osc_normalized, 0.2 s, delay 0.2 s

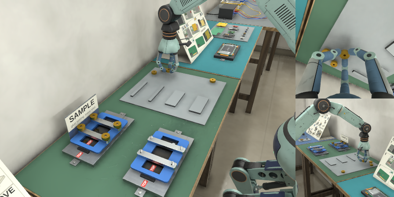R 534 -115 47, 0 0 -100, -12 99 0, 22, tips 0 -19 146, 16 9 146, -16 9 146. Base. Camera 137 805 554, 40 -73 -56, -88 -47 -2

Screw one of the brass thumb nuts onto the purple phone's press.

[-0.075, 0.156, 0.041, 0.004, -0.089, 0.170, 0.91, 0.000, 0.000, 0.000, 0.000, 0.000, 0.000, 0.000, 0.000, 0.000, 0.000, 0.000, 0.000]
